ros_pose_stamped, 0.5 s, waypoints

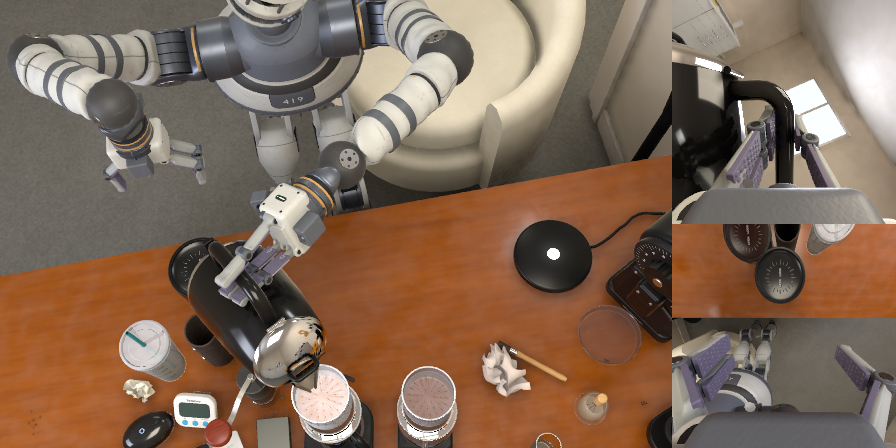R 346 -221 1127, 0 0 -100, 0 -100 0, 120. L 606 -93 1282, 68 -73 10, -35 -19 92, 19. Camera 968 73 2215, -41 -2 -91, 15 98 -9
right_pose: {position: {x: 0.3456, y: -0.2206, z: 1.1268}, orientation: {x: -1.000, y: 0.001, z: 0.000, w: 0.000}}
right_gripper: {position: 0.1200}
left_pose: {position: {x: 0.6062, y: -0.0929, z: 1.2821}, orientation: {x: 0.658, y: 0.120, z: 0.403, w: 0.625}}
left_gripper: {position: 0.0193}

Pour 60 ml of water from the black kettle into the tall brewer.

right_pose: {position: {x: 0.3447, y: -0.2205, z: 1.1272}, orientation: {x: -1.000, y: 0.001, z: 0.000, w: 0.000}}
left_pose: {position: {x: 0.6046, y: -0.0936, z: 1.2858}, orientation: {x: 0.660, y: 0.140, z: 0.388, w: 0.628}}
left_gripper: {position: 0.0003}
